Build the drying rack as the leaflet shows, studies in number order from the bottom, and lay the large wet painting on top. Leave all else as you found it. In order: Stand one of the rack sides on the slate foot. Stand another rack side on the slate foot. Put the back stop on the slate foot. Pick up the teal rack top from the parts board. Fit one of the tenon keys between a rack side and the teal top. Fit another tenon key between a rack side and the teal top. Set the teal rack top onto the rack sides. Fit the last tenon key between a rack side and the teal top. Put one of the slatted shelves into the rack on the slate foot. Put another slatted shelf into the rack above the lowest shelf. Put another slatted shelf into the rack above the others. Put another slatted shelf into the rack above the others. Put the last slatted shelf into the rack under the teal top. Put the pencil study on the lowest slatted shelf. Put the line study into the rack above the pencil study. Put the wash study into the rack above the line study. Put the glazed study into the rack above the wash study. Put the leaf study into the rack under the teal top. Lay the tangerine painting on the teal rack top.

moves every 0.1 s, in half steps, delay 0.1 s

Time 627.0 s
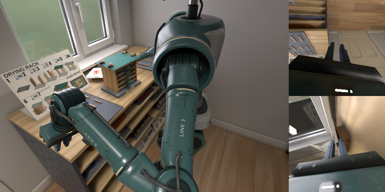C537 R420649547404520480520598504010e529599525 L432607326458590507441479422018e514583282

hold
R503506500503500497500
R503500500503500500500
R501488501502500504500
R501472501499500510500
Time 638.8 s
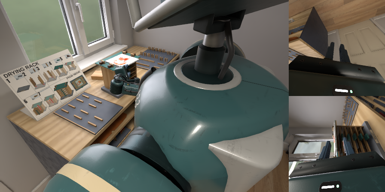C537 R477606460511511599528595487040e540616402 L393607267463590522417479448018e454583198

R587496514483456441500e660430553
R582498517493452439500
R562498521503450443500
R541500524512450446500
R514500526519448450500
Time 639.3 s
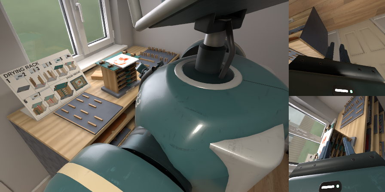C537 R497605464477521595576565504040e582594415 L393607267463590522417479448018e454583198

R490498529523446454500
R467498530526446459500
R450498528525446463500
R447496525525450466500
R453496522524456473500
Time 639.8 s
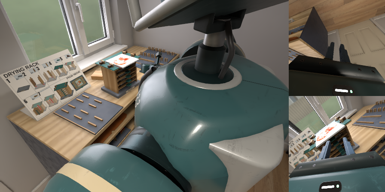C537 R490604472440517578579524556040e587557426 L393607267463590522417479448018e454583198

R463498517522462479500
R471500514516470485500
R479498508512480489500
R487500505507488493500
R492498503504492496500
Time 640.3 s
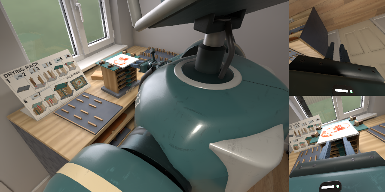C537 R482604475423516562563502578040e587557426 L393607267463590522417479448018e454583198

hold
hold
hold
R497500503e503510497
R495500506e504524496
